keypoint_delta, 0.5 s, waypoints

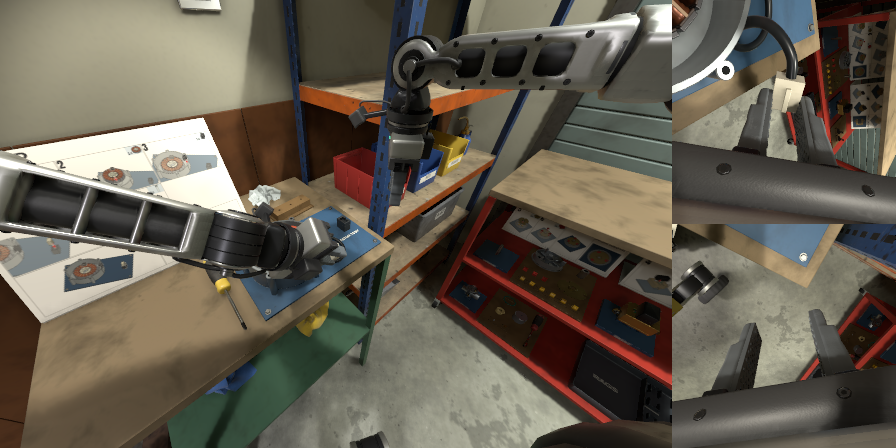R 117 239 381, 1 100 -1, 19 1 98, 43. L -3 328 293, 56 67 48, 75 -66 6, 21. Base. Head -14 40. Camera 419, 0 65 76, 100 0 0

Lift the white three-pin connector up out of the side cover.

R390526523498501502500501501 L490509484499497499530453528 B500500500
